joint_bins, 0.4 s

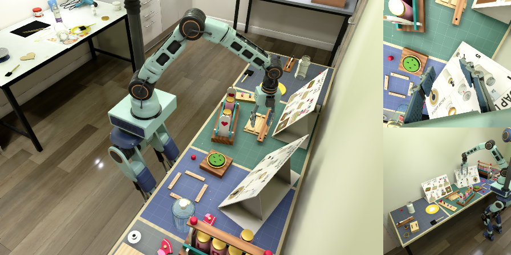R joints -22 32 -4 89 2 59 74, 537 180 266, 0 -1 -100, 83 56 0, 61. Torso joints 383. Base. Camera 702 -795 1141, -34 63 -70, 88 48 1

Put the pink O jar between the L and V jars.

162 139 128 94 129 150 76 112 128 128 128 128
